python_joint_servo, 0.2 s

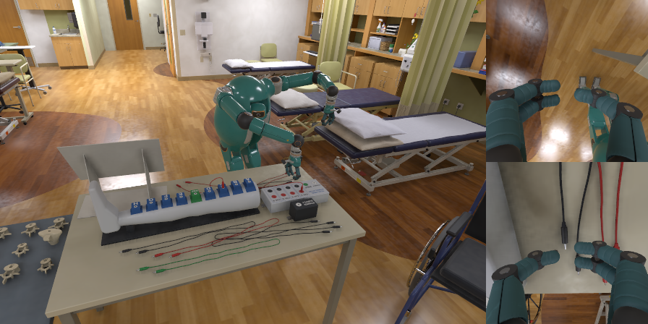R joints 88 38 -86 63 93 -73 -118, 570 -148 36, -2 1 -100, -94 33 2, 19, tips 0 -19 130, 12 18 130, -12 18 131. L joints 84 85 -70 107 -82 85 -49, 444 343 195, 0 0 -100, 1 -100 0, 18, tips 0 18 129, 12 -17 131, -12 -17 131. Torso joints 471. Base. Camera 1408 -1298 912, -65 59 -49, 66 75 2
right.servo_j([1.538, 0.665, -1.500, 1.105, 1.627, -1.276, -2.058])
right.gripper.move(0.019)
right.move_thumb(0.000, -0.019, 0.130)
right.move_index(0.012, 0.018, 0.130)
right.move_middle(-0.012, 0.018, 0.131)
left.servo_j([1.467, 1.485, -1.218, 1.862, -1.431, 1.486, -0.847])
left.gripper.move(0.018)
left.move_thumb(0.000, 0.018, 0.129)
left.move_index(0.012, -0.017, 0.131)
left.move_middle(-0.012, -0.017, 0.131)
torso.move(0.471)
base.move(0.000, 0.000, 0.000)

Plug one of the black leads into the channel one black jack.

right.servo_j([1.536, 0.657, -1.510, 1.098, 1.627, -1.263, -2.056])
right.move_thumb(0.000, -0.018, 0.130)
right.move_index(0.012, 0.017, 0.130)
left.servo_j([1.467, 1.486, -1.218, 1.861, -1.431, 1.485, -0.848])
left.gripper.move(0.019)
